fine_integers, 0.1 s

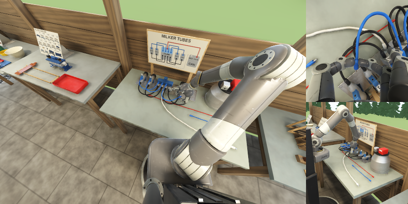R 563 -52 126, 11 32 -94, 82 50 27, 6, tips 0 -17 157, 30 95 176, 0 12 158, -30 94 176. Base. Head 2 56. Camera 11 160 863, 56 2 -83, 3 -100 0
56314,-5153,12579,-14481,-26728,-5332,619,0,-1707,15676,3034,9493,17590,0,1242,15842,-3034,9447,17609,0,0,0,349,9780

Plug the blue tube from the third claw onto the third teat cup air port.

58665,-5766,11898,-10619,-28419,-7965,0,0,-151,14706,3034,9547,17577,0,-1256,14173,-3034,9431,17640,17,-1,-4,347,9765
